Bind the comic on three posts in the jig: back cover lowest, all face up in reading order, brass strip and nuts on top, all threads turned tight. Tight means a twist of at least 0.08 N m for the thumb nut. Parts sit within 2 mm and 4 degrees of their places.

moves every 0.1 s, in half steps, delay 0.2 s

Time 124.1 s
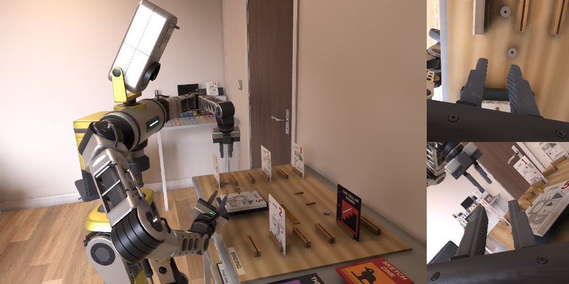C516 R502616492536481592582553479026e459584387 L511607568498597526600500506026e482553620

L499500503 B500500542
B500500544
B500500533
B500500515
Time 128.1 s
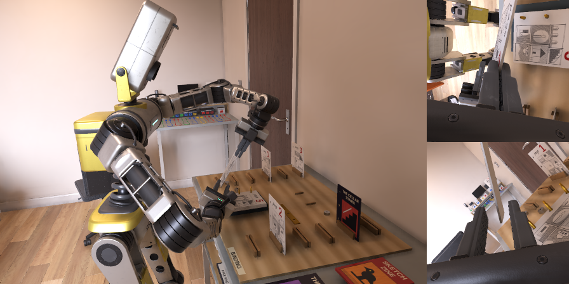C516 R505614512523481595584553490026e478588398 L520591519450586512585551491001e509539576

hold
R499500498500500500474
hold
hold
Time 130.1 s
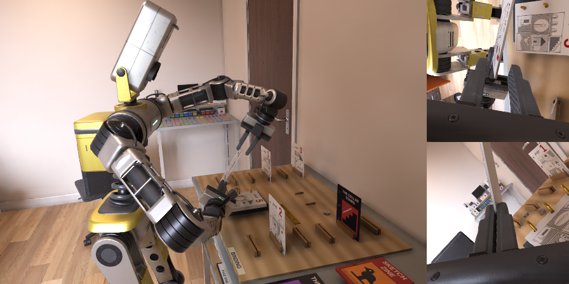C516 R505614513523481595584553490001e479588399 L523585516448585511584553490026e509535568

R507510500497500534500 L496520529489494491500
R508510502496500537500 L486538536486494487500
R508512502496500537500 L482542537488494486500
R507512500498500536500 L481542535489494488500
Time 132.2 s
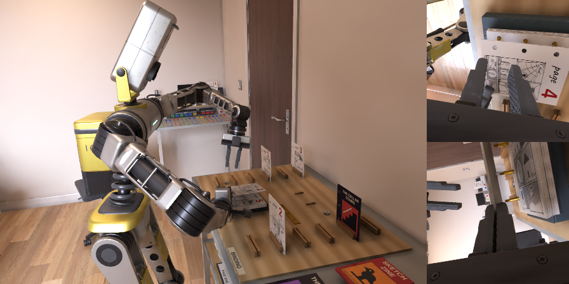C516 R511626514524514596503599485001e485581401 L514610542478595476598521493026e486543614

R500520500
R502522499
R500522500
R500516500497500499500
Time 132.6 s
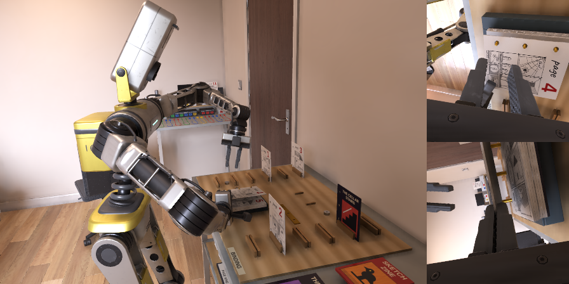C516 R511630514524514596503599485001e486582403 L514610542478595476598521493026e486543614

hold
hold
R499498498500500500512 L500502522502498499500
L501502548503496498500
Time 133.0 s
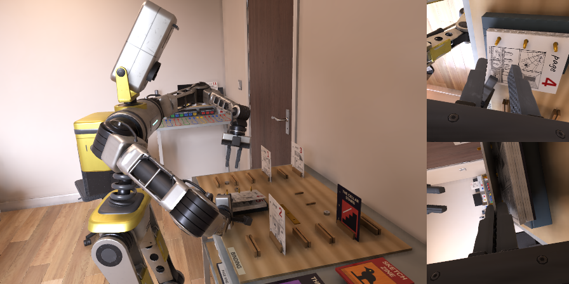C516 R511633514524515596503599484001e487583404 L514610542478595476598521493026e486543614

R500500500 L502500574504492495500
R501500497 L505500591505490494500
R500496483 L505500601508490494500
R500494466502500499500 L504502604511490495500
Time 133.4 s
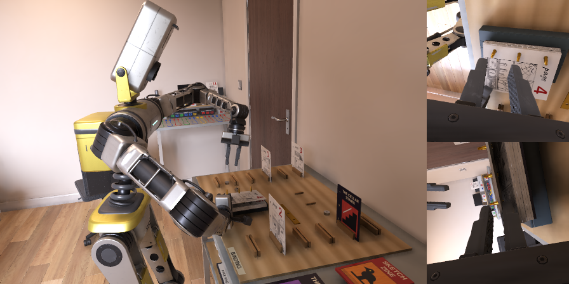C516 R511633514524515596503599483013e487583404 L515610551481595477598519497026e479544619

R498488465502500489500 L504500604511488495500
R494484470502500479500 L505500606509486496500
R494480480502500472500 L504500607509486496500
R492480491502500467500 L501502607512486496500
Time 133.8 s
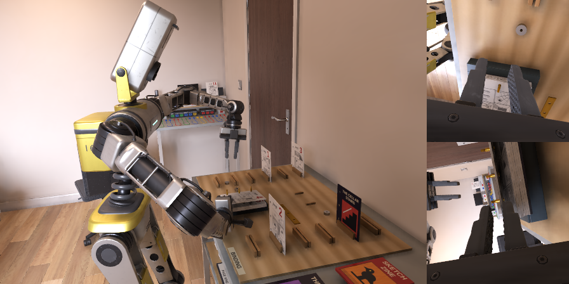C516 R511631508524514596507599484013e485580400 L516610574487597482599514506026e465547627

R491482497502500464500 L500500605512486496500
R492480496505502465513 L500500605512486496500
R491480494503502466500 L498500606513486498500
R489480495503500466500 L495500605512484499500
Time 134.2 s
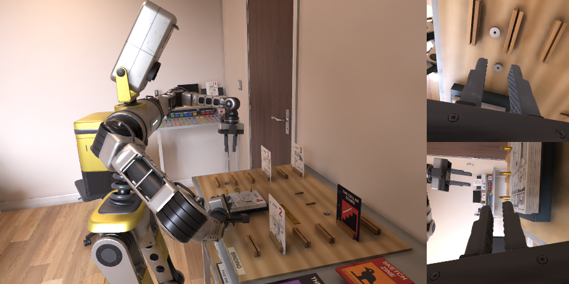C516 R509627506527506596530594486013e480581396 L516610598492599488598510518026e453550630

R489480495503500466500e493504497 L494498607513484501500
R489480495503500466500 L494498607513484501500
R489480495502500464500 L492498605513484501500
R489482495502500464500 L490498604513484501500
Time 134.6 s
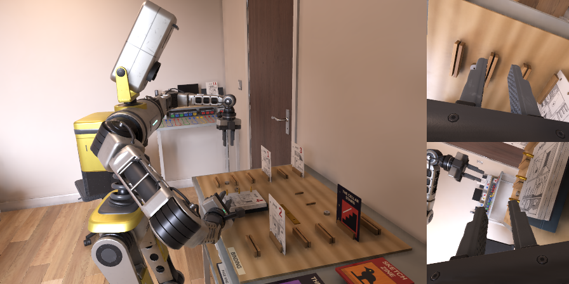C516 R506622504528495596556582488026e477583394 L515610624493600497595507532026e446552632

R489482495503500466500 L485496605512484504500
R489482495504502468500 L485496605512482504500
R492482496504502471500 L485496605512480504500
R493486497503500476500 L482496605513480505500
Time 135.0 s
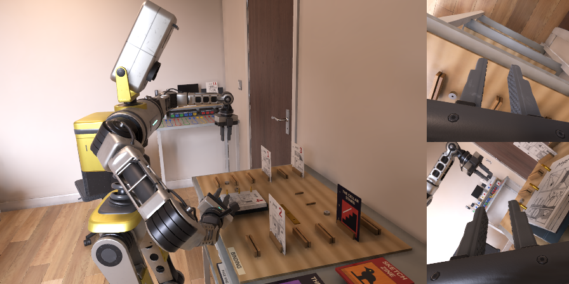C516 R504618503525486596576564489026e475585393 L512609647491600504590506544026e446552632

R496494498501500487500 L481496603513476505500
Re500500500 L480496601515472504500e539486493
L481494596515470504500
L483490587514470503500
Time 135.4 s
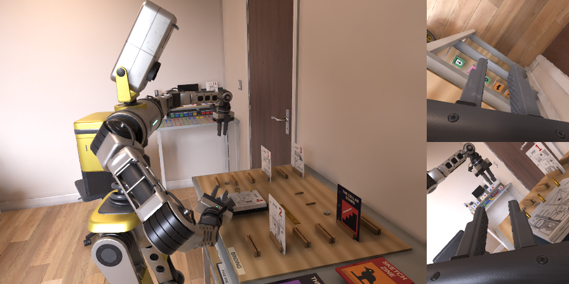C516 R503616503524481595584553490026e474585393 L509609668487599511582505557026e450551631

L487496565509476503500
L494498543508484502500
L499498520
hold
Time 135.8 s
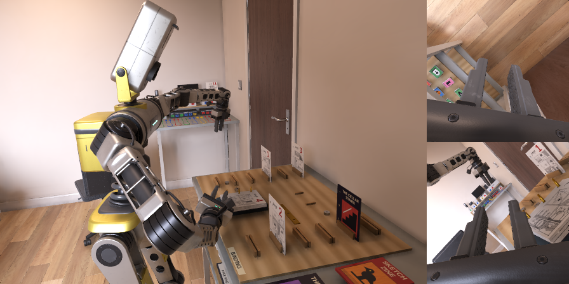C516 R503616503524481595584553490026e474585393 L504607687481597516567501574026e465549627

hold
hold
hold
hold
B500500497
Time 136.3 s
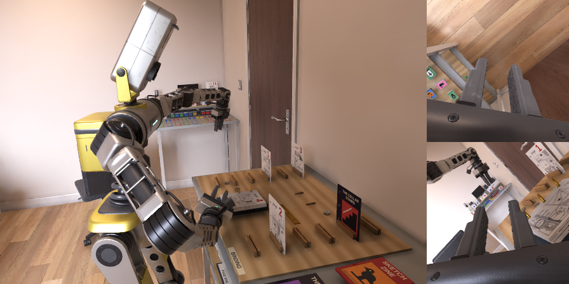C516 R503616503524481595584553490026e474585393 L504607689481597517566500575026e465549627

B500500488
B500500476
L503500498 B500500464
B500500453
L502500499 B500500443
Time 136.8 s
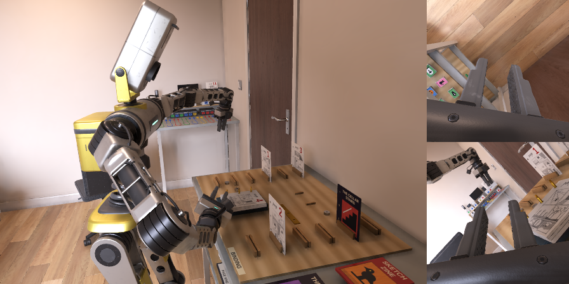C516 R503616500527481594584553487026e470585391 L511607686481597518568500573026e470549625

R499500498 L502500499 B500500435
B500500430
L502500499 B500500426
B500500424
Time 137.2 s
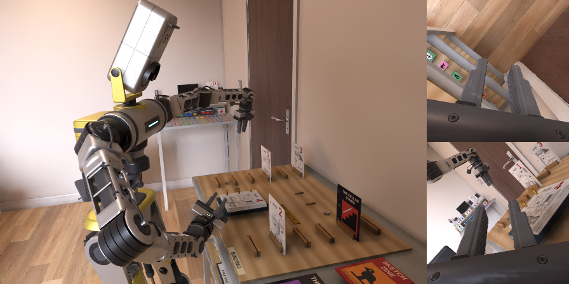C516 R501616486543481588580553473026e451585385 L541607668485597521580500560026e490549615

B500500425
B500500429
B500500434
B500500440
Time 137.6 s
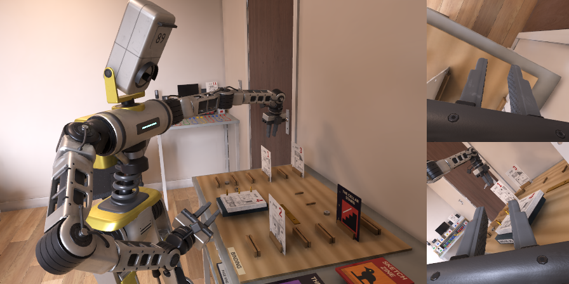C516 R494616467564481575570553453026e416585382 L579607632490597524592500538026e519549592

B500500449
B500500460
L499500503 B500500471
L498500504 B500500483
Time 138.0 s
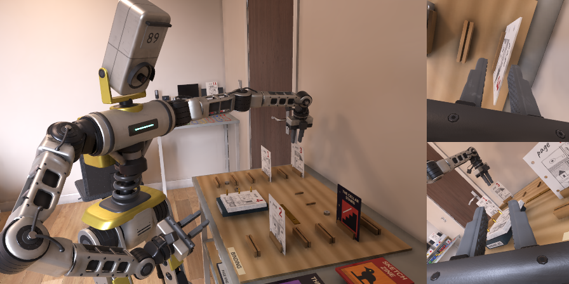C516 R487616455576481562561553442026e397585385 L599607603495597526598500521026e532549575

R501500502 L498500504
hold
L499500503
hold
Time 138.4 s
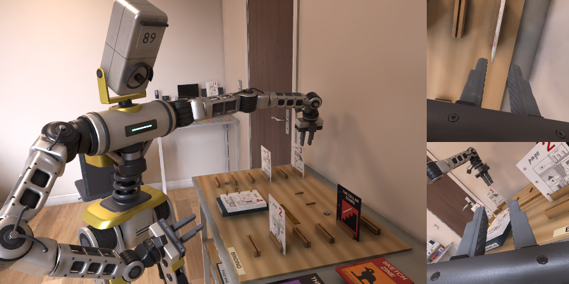C516 R485616452579481559559553439026e394585385 L603607596496597526599500517026e534549572

hold
L496512505
L492524513501498497500
L490532514
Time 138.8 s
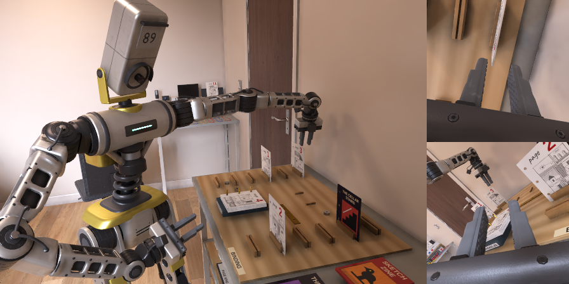C516 R485616453578481559559553439026e394585385 L603607596496597526598500517026e534549573

L492536513501498497500
L496530508
L498522504
L500512500
